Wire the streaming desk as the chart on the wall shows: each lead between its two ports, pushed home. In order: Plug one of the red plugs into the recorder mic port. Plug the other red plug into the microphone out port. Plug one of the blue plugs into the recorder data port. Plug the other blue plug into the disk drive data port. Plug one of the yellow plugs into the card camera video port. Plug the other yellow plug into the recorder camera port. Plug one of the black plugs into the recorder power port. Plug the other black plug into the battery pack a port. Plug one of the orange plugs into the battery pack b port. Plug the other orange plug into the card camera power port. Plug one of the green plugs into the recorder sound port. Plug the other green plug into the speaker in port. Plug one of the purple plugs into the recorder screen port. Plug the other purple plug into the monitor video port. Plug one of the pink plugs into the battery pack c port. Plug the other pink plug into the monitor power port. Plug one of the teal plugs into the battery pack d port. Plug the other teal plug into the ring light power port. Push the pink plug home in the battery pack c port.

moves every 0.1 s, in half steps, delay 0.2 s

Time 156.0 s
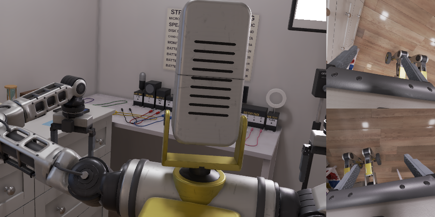C515 R610599456500600500598500479110e633544388 L437616514500600500598500479110e401578453

hold
R500496500 L500496500
R500488500e500488500 L500488500e500488500
R500474500e500472500 L500474500e500472500
R500462500e500462500 L500462500e500462500
R500454500e498458499 L500454500e502458501
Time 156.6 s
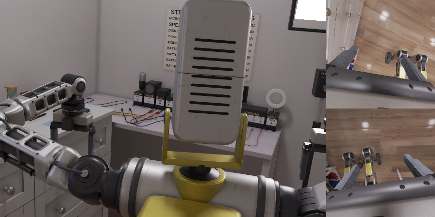C515 R610597456500600500598500479110e633543387 L437614514500600500598500479110e401577453

R500452500e498458499 L500452500e502458501
R500456500e500460500 L500456500e500458500
R500460500e500460500 L500460500e500460500
R500460500e500460500 L500460500e500460500
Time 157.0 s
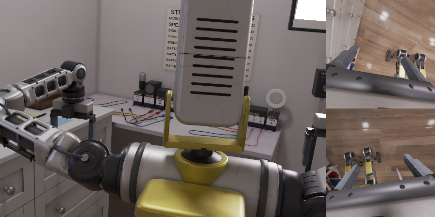C515 R610587456500600500598500479110e633535387 L437604514500600500598500479110e401568453

R500460500e500460500 L500460500e500460500
R500460500e500460500 L500460500e500460500
R500462500e500460500 L500462500e500462500
R500462500e500460500 L500462500e500462500
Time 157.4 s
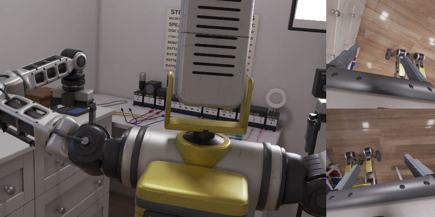C515 R610578456500600500598500479110e633526387 L437595514500600500598500479110e401559453

R500460500e500460500 L500460500e500460500
R500462500e500460500 L500462500e500460500
R500462500e500460500 L500460500e500460500
R500460500e500460500 L500460500e500460500
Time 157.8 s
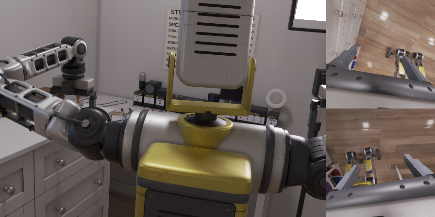C515 R610569456500600500598500479110e633517387 L437586514500600500598500479110e401551453

R500462500e502462501 L500462500e500460500
R500470500e503464502 L500470500e498464499
R500482500e503472499 L500482500e498474499
hold
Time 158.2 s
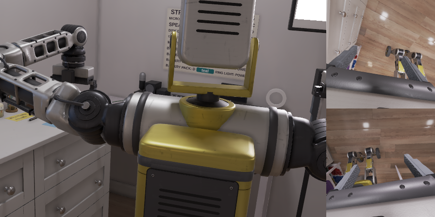C515 R610561456500600500598500479110e633508387 L437578514500600500598500479110e401542453

hold
L500500500
hold
hold
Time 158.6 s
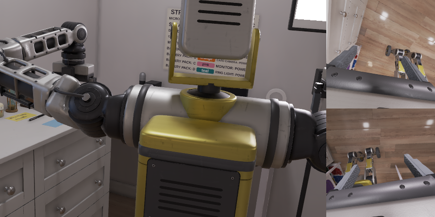C515 R610560456500600500598500479110e633505388 L437577514500600500598500479110e401539453

R500500500
R496502502501502503500
R488504505502506508500
R481508509502512515500
R471512513506518522500
R461512519506524529500
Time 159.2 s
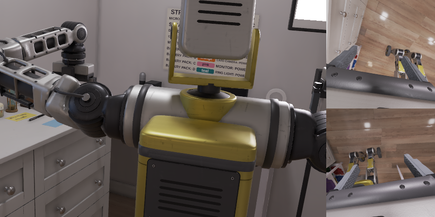C515 R609560456497600501597503477110e634505388 L437577514500600500598500479110e401539453

R452510523504528537500
R444506527502534543500
R439502532500542551500
R436494534496548558500e531550502
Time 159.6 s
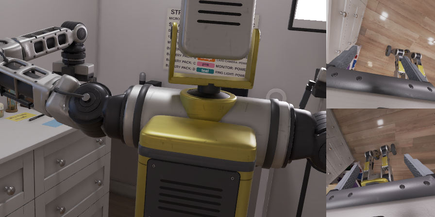C515 R600563460477597507589524461110e637509389 L437576514500600500598500479110e401539453

R435484538492554565500e533558503
R440474543483558571500e530558504
R447464550474562580500e527560505
R460454555467566587500e525566501
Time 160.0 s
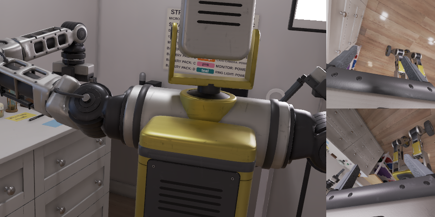C515 R587562468443580519552554434110e643518390 L437577514500600500598500479110e401539453

R476450560457566593500e525574501
R495448564448564599500
R517456570440562606500
R539468572434560612500e512586500
